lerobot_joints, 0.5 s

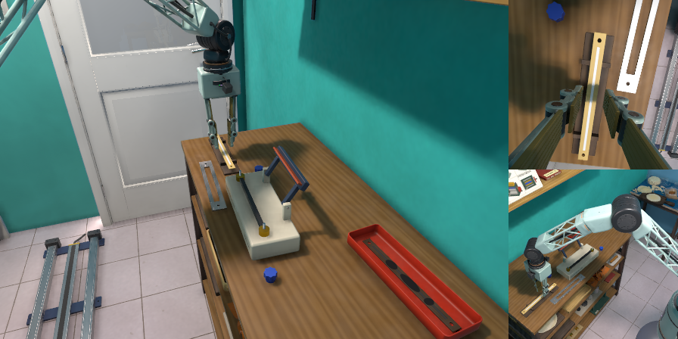R joints -34 43 83 0 53 -55, 765 489 74, 0 0 -100, -100 2 0, 38. Torso joints 25. Camera 540 -580 613, 25 82 -52, 95 -31 -2
{"j1.pos": -33.6, "j2.pos": 43.2, "j3.pos": 83.3, "j4.pos": 0.0, "j5.pos": 53.4, "j6.pos": -55.5, "grip.pos": 21, "t1.pos": 25.1}

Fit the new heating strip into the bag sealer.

{"j1.pos": -34.2, "j2.pos": 45.3, "j3.pos": 83.0, "j4.pos": 0.0, "j5.pos": 51.6, "j6.pos": -54.9, "grip.pos": 21, "t1.pos": 25.1}
